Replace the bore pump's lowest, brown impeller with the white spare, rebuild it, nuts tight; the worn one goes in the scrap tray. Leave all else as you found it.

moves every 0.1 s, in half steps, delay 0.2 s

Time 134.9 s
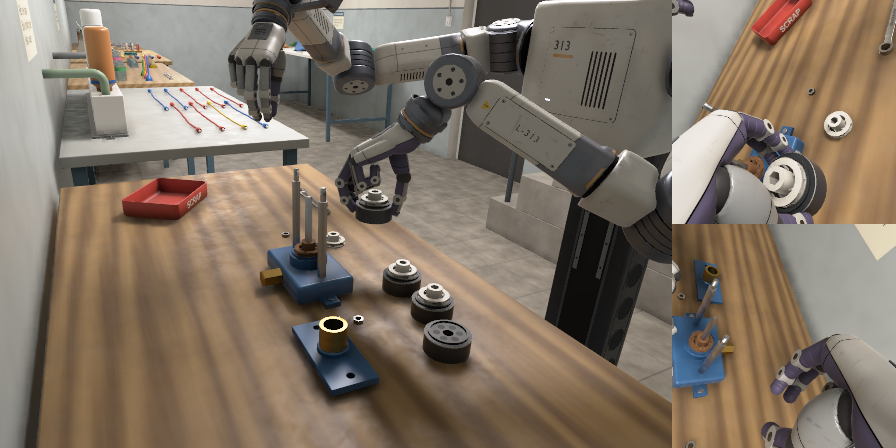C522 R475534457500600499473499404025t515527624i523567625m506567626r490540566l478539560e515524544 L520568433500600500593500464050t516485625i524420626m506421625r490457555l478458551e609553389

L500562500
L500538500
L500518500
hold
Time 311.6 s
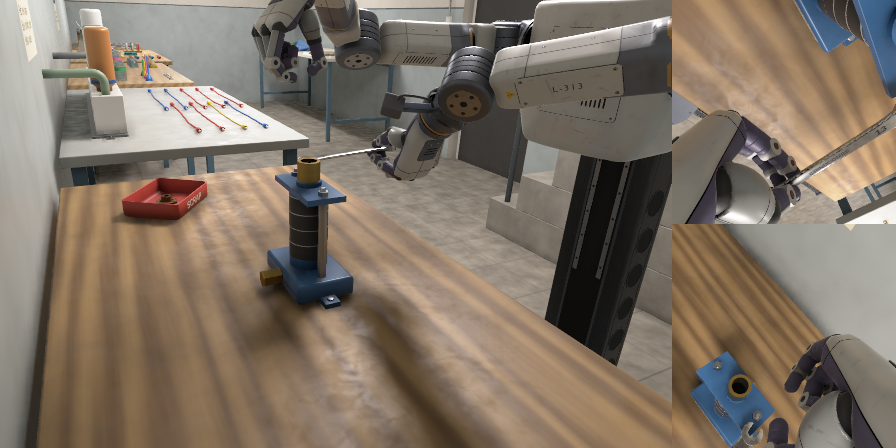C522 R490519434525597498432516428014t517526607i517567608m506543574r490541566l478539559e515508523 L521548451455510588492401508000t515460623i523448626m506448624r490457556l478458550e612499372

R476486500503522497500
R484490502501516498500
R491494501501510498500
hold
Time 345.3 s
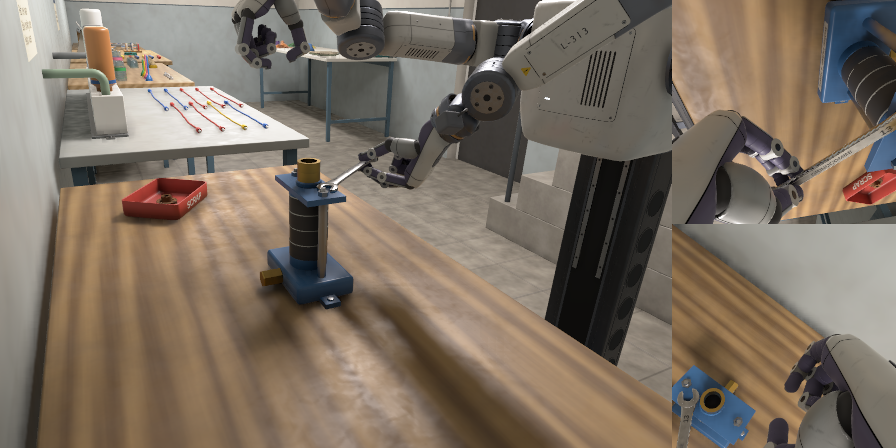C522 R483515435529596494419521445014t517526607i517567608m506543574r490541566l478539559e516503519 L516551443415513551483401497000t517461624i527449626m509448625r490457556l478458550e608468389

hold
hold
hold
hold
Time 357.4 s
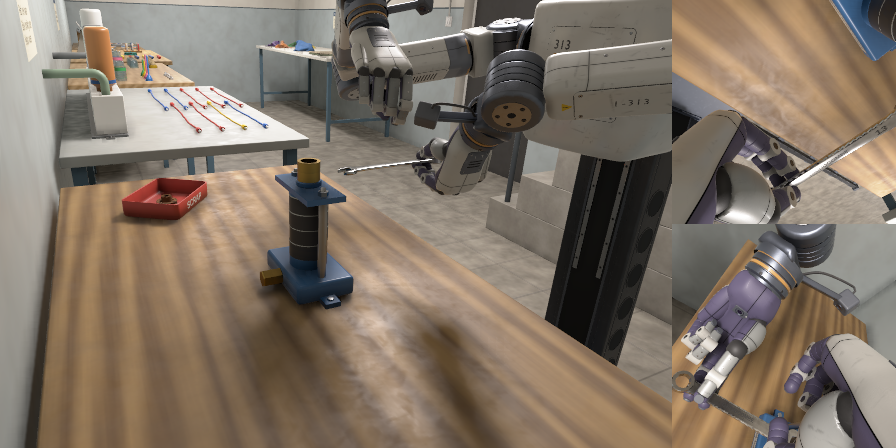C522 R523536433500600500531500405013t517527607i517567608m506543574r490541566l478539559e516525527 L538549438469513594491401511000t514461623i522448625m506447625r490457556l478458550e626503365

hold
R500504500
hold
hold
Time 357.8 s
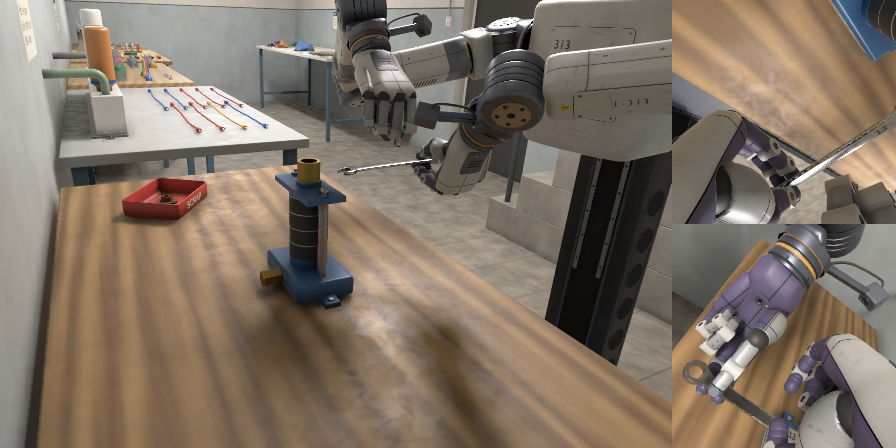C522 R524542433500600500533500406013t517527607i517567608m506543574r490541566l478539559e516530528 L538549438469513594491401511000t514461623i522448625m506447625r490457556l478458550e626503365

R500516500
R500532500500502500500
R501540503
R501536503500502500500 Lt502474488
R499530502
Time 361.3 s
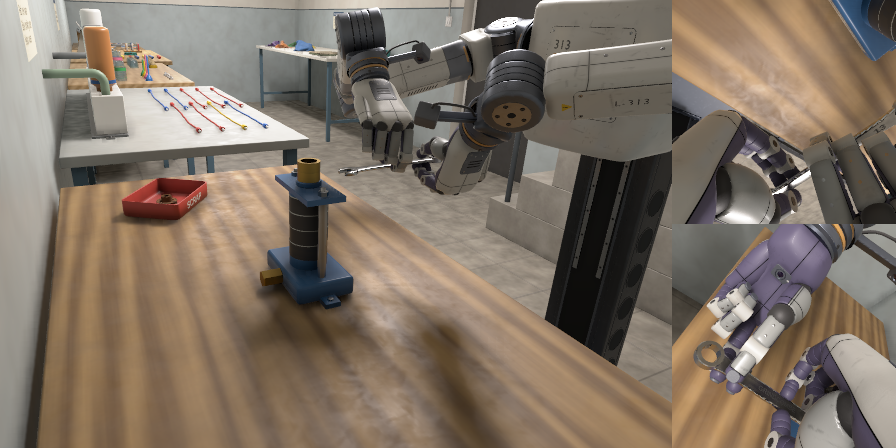C522 R524552434500600500532500405003t518533607i519557608m507545565r490542557l478541552e518535531 L537549438469513594491401511005t513465624i522445626m506444625r490457556l478458550e626503365

Lt501502500i502497500r500501504l500500502
Ll500500502
Lr500500502
Lr500500502l501500502
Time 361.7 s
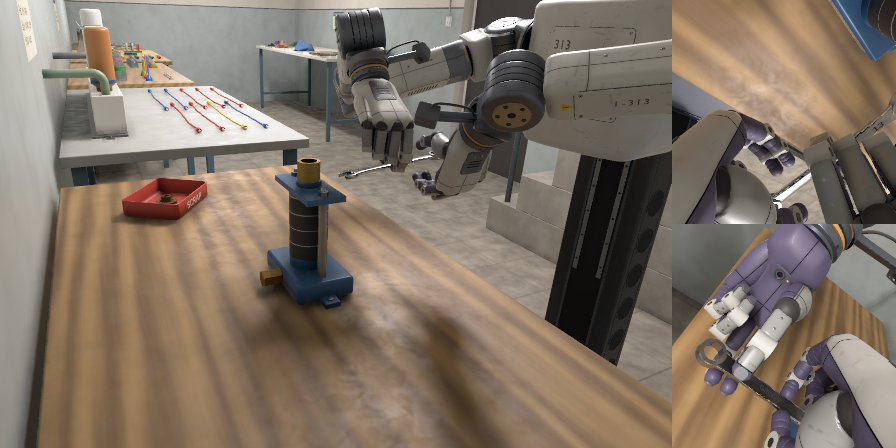C522 R524552434500600500532500405003t518533607i519557608m507545565r490542557l478541552e518535531 L537549438469513594491401511034t514478624i523428625m506429625r490459562l478460555e626503365

L502500496r500500502
L510496472r500500502l501500502
L518492443l500500502e536494487
L520484417493508501500r500501501
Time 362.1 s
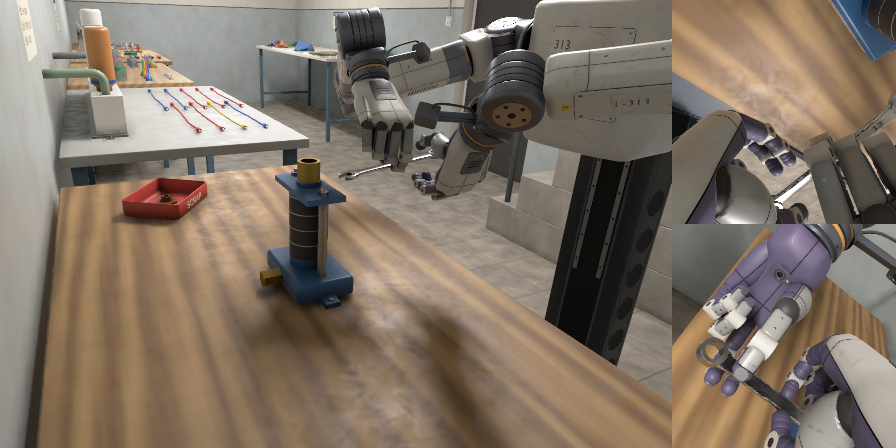C522 R524552434500600500532500405003t518533607i519557608m507545565r490542557l478541552e518535531 L538549438469513594491401511034t515478624i523428626m506429625r490459564l479460557e626503365

R499500502500502500500 L518478408486518503500
R490498524500508500500 L509478419479526504500l501501501
R479496550500516500500 L501478437474530504500
R467494577500526500500e497494584 L494478454472532505500
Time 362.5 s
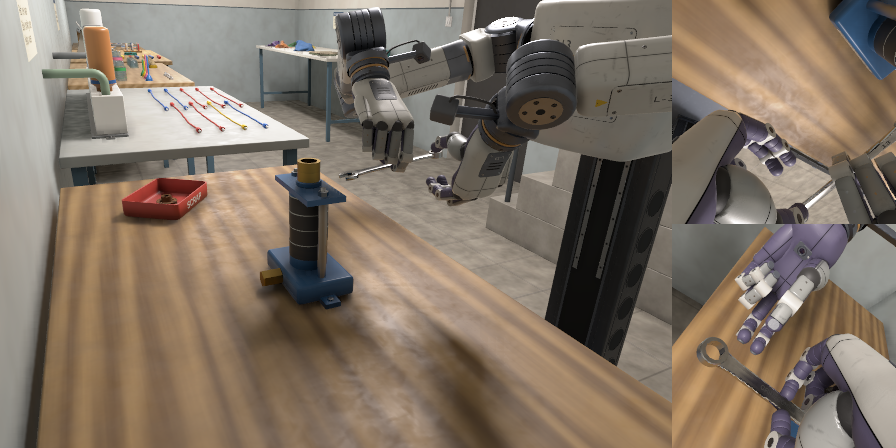C522 R524552434500600500532500405003t518533607i519557608m507545565r490542557l478541552e518535531 L541547424474517595492402516034t515478624i523428626m506429625r490460566l478460559e632501362

R460494594500534500500 L491480461472532505500
R459498595500538500500 L489482465472532505500
R465502587500538500500 L491482466472532503500
R469508576500538500500 L491482466472532503500
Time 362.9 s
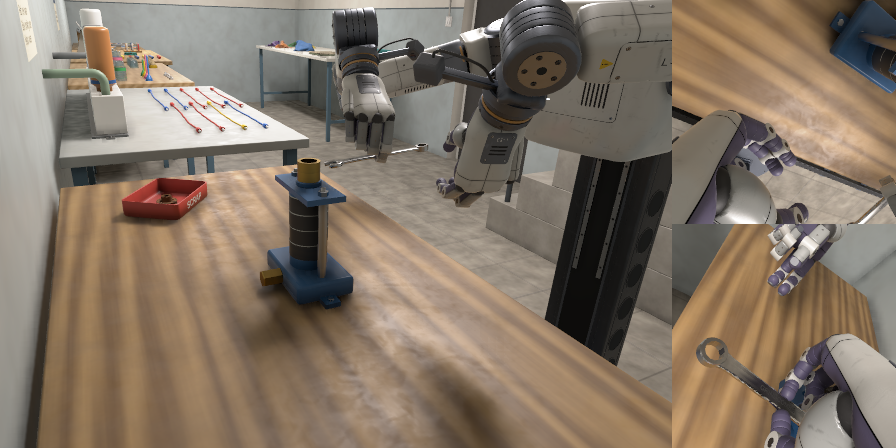C522 R518551447500600500516500401003t518533607i519557608m507545565r490542557l478541552e517535545 L542543413493534594501406534034t515478624i523428626m506429625r490460566l479461560e628497364

R473512569500540500500 L491482466472532503500e469470521
R473512562500540500500 L491482466472532505500e471466522
R473514562500540500500 L491480466473532506500
R473516562500538500500 L493482466473532506500
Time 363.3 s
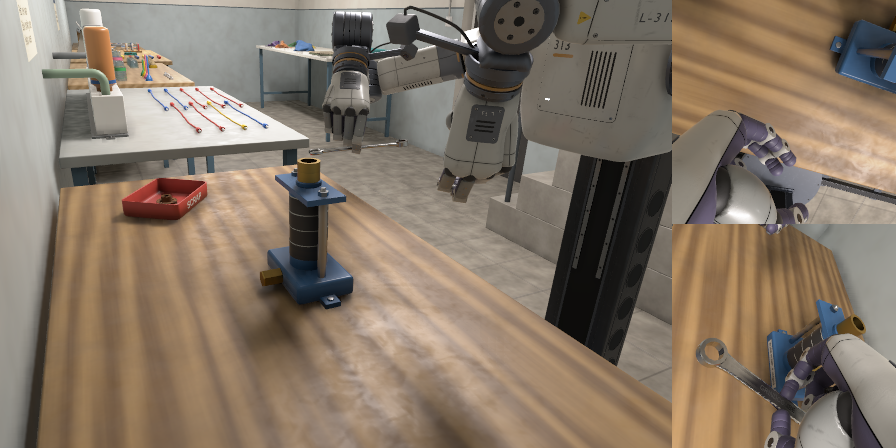C522 R512553463500600499489499401003t518533607i519557608m507545565r490542557l478541552e521534563 L541540405511551585512414550034t515478624i523428626m506429625r490460566l479461560e622492368

R474518561500538500500 L492482468474532504500
R476524561500540500500 L493484471474528504500
R476530561500540500500 L492486477479524504500
R476538561499540502500 L496490483484518502500
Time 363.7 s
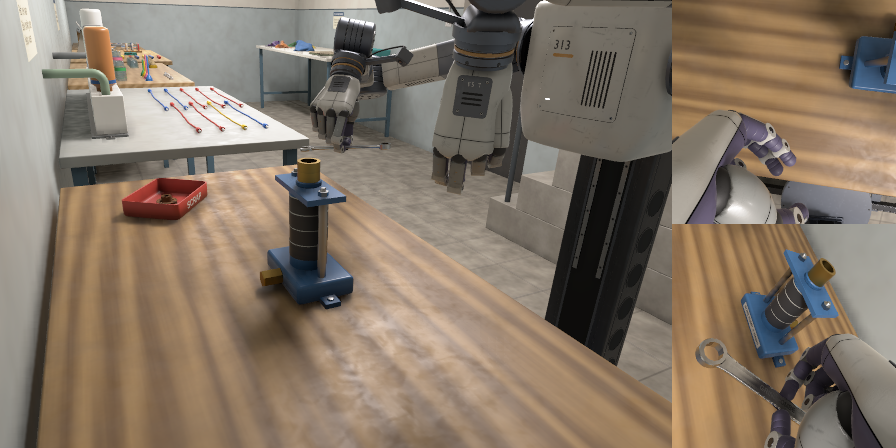C522 R506556475500600499463499407003t518533607i519557608m507545565r490542557l478541552e526532576 L540537398527566570528425560034t515478624i523428626m506429625r490460566l479461560e617487372

R474544561499540502500 L498494490491512501500
R476552561499540502500
R474554561499538502500
R476558561498538504500
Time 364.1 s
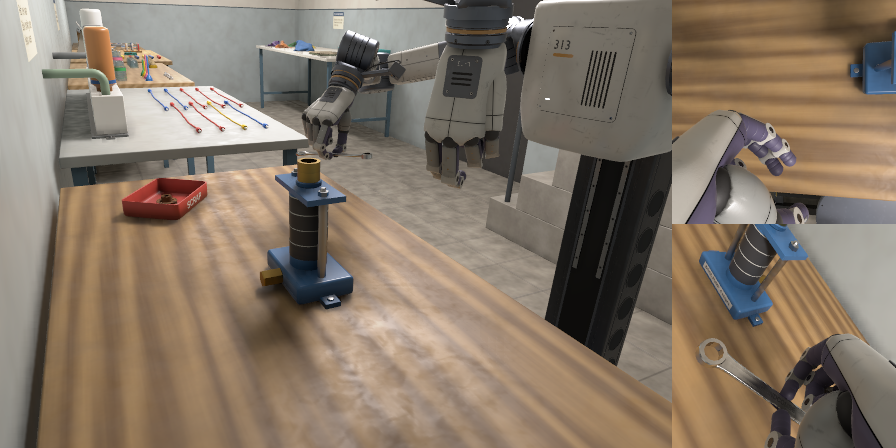C522 R501563487499600499439498421003t518533607i519557608m507545565r490542557l478541552e532531587 L539535394534574558537432564034t515478624i523428626m506429625r490460566l479461560e615484374

R476560561498540504500
R476570561498540504500
R477576558498538504500
R481574549498530504500
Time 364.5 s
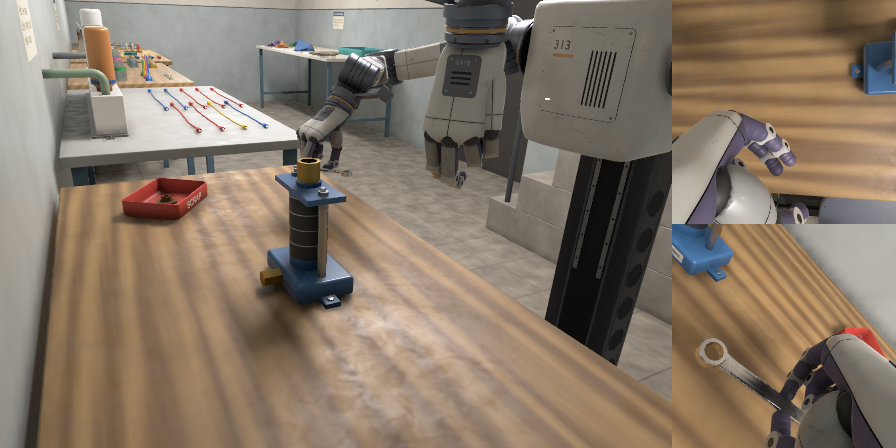C522 R496574499497600498420496440003t518533607i519557608m507545565r490542557l478541552e538528596 L539535394534574558537433564034t515478624i523428626m506429625r490460566l479461560e615484374

R487568536498524504500
R491552520
R497538507
R499520502
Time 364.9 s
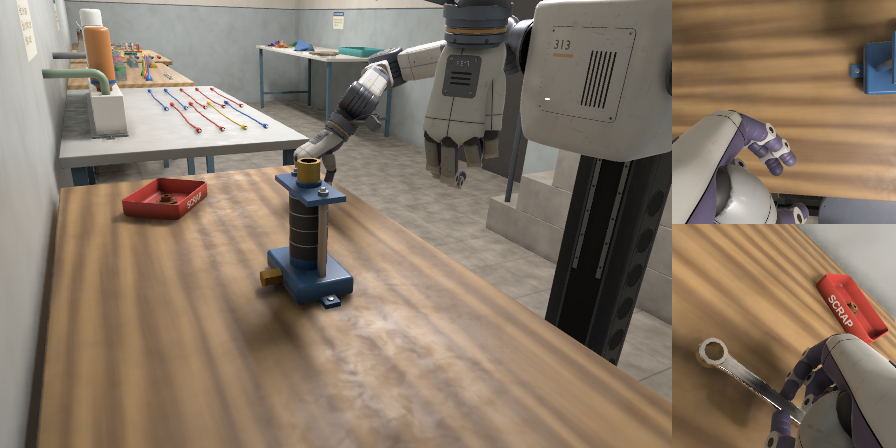C522 R492589509494600497409494459003t518533607i519557608m507545565r490542557l478541552e542529599 L539535394534574558537432564034t515478624i523428626m506429625r490460566l479461560e615484374

R501508498500500500500
hold
hold
R500500500t500501499i500498499 Lt500512500i500488500m500487500
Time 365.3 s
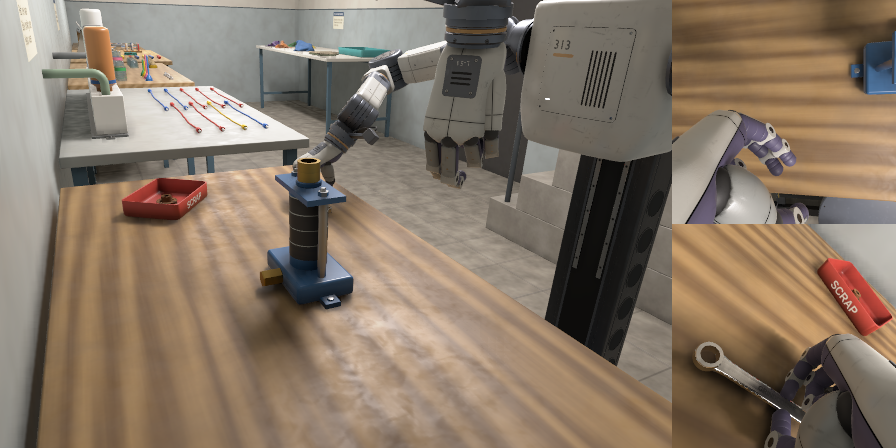C522 R492594510494600497408493460003t518533606i519558608m507545565r490542557l478541552e543530599 L539535394534574558537432564034t515478624i523428626m506429625r490460566l479461560e615484374

R500498500t501500500i500499500 Lt500513500
R500496500t500497500i500502500
R500492500t500495501i500504499
R500474500t499489500i499512499m500499502r500500502l500500502 Li500499500
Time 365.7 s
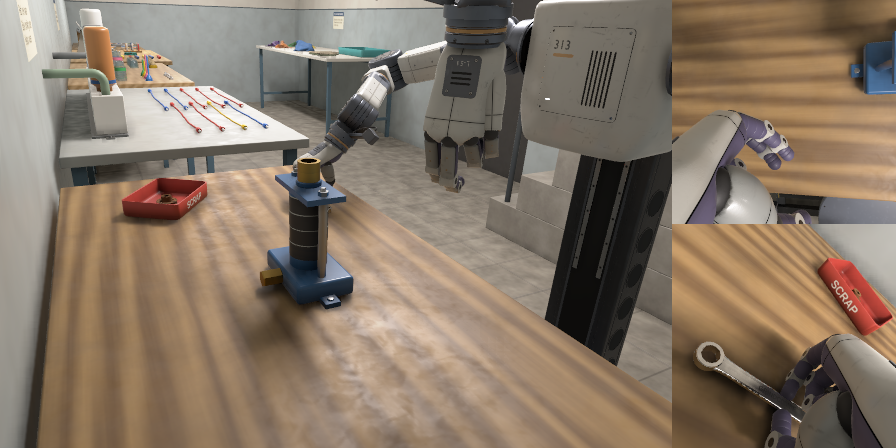C522 R492594510494600498408493461003t518534606i519558608m507545565r490542557l478541552e543530599 L539535394534574558537432564052t515486624i524419626m506419625r490460566l479461560e615484374

R502450501t498484503i497520501m500499505
R506424502t498488502m500500506r500499506l501498505
R511410505t498493501i498508501m500500506l500499503
R518400508t499497499r500499505l500500503
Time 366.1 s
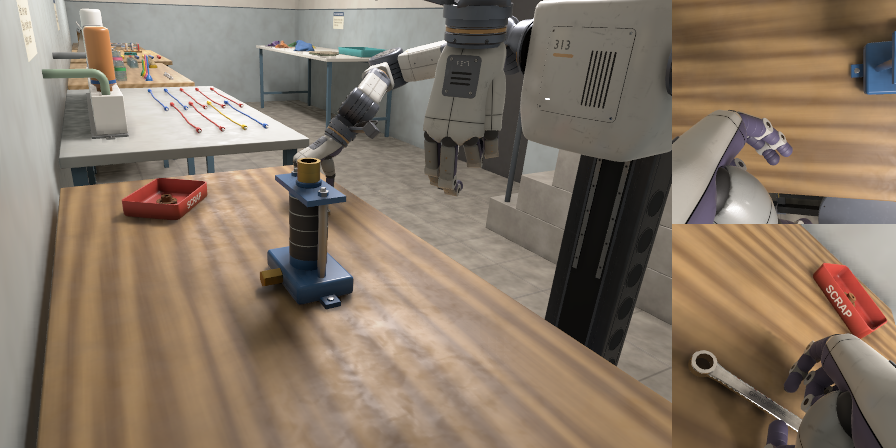C522 R492589510494600497408493461021t517522607i517571608m507544567r490542559l478541553e543528600 L539535394534574558537432564060t515491624i524416626m506416625r490460566l479461560e615484374

R522402510m500500503r500500502l500500502
R522410510r500500502
R520420509
R517440507l501500501
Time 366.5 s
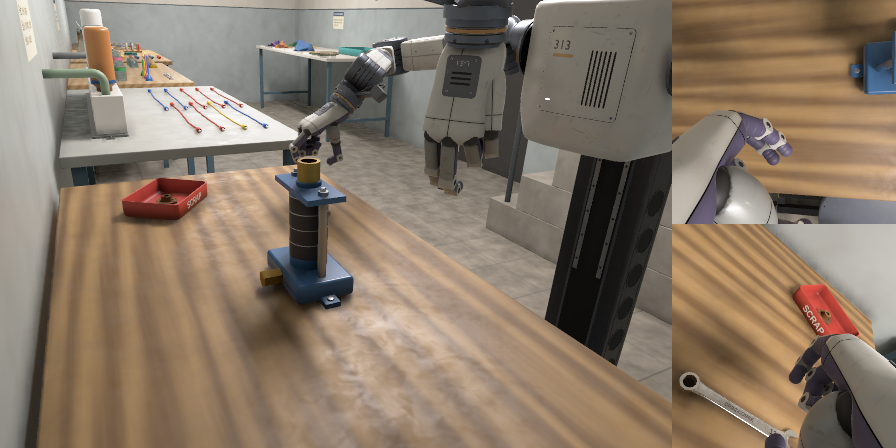C522 R495570511493600498408493461032t515514608i516579609m507544573r490541565l478540558e544520603 L539535394534574558537432564060t515491624i524416626m506416625r490460566l479461560e615484374

R511458505
R506480502
hold
hold
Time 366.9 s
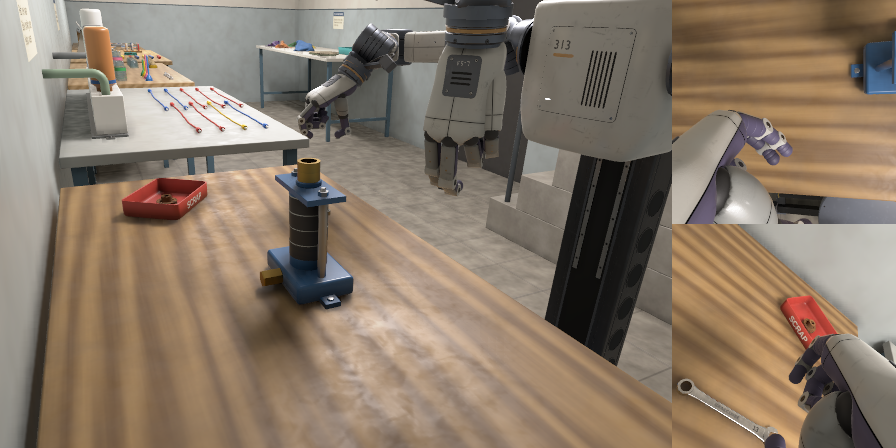C522 R499557513494600498408493461032t515514608i516579609m507544574r490541566l479539559e546515605 L539535394534574558537432564060t515491624i524416626m506416625r490460566l479461560e615484374

hold
hold
R500500500
hold
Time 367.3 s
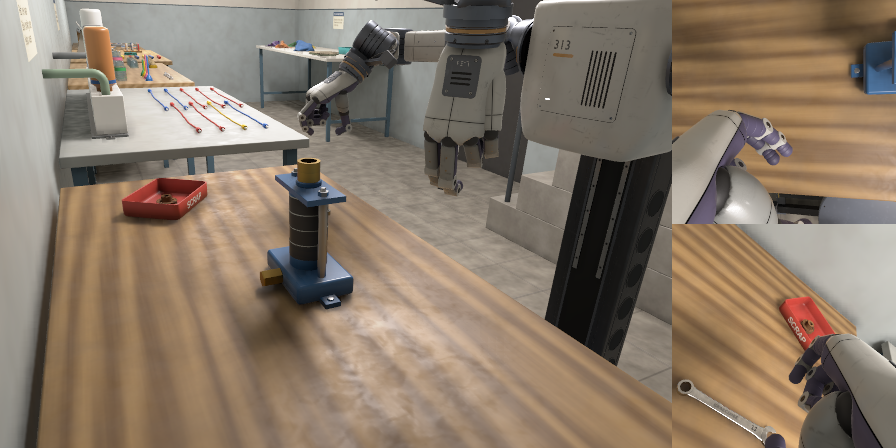C522 R499557513494600498408493461032t515514608i516579609m507544574r490541566l479539559e546515605 L539535394534574558537432564060t515491624i524416626m506416625r490460566l479461560e615484374

hold
hold
hold
hold
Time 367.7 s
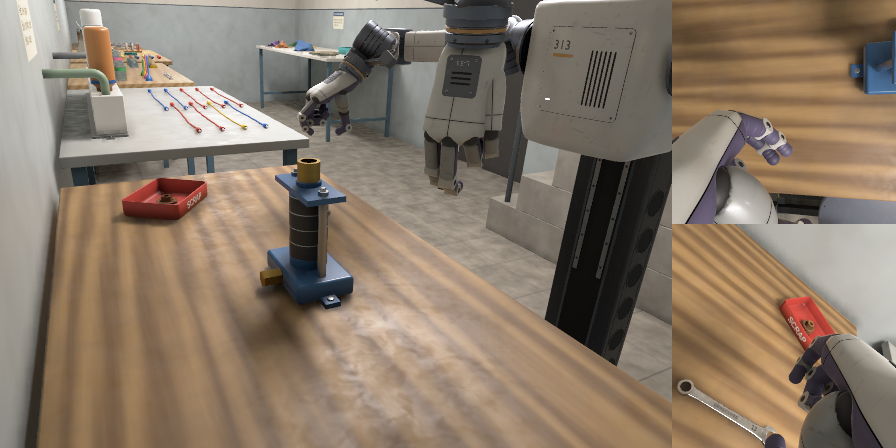C522 R499557513494600498408493461032t515514608i516579609m507544574r490541566l479539559e546515605 L539535394534574558537432564060t515491624i524416626m506416625r490460566l479461560e615484374

done
